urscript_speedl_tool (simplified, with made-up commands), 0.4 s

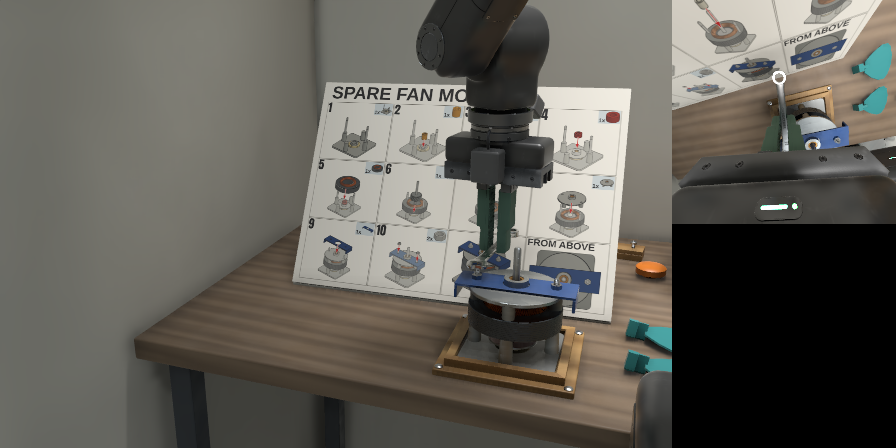R 179 270 780, 1 100 0, 85 -1 -53, 9. Base. Camera 383, -1 30 95, 100 2 0

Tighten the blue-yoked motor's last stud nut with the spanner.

speedl(in_tool([0.035, 0.079, -0.076, 0.00, -0.01, -0.52]), a=5)
rq_move(255)
set_base([0.000, 0.000, 0.000])
